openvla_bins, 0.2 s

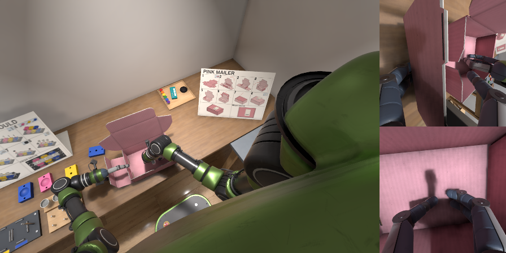R -196 182 926, -2 33 94, 91 -39 16, 19, tips 0 -18 144, 12 15 146, -12 21 145. L -362 229 853, 54 0 84, 73 -51 -46, 96, tips 0 57 145, 12 -56 147, -12 -56 147. Base. Camera 914, 0 -50 -87

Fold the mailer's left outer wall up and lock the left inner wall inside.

128 128 128 128 128 128 7 128 128 128 128 128 128 128 128 128 134 122 119 138 120 132 193 128 128 128 128 128 128 128 128 128 128 128 128
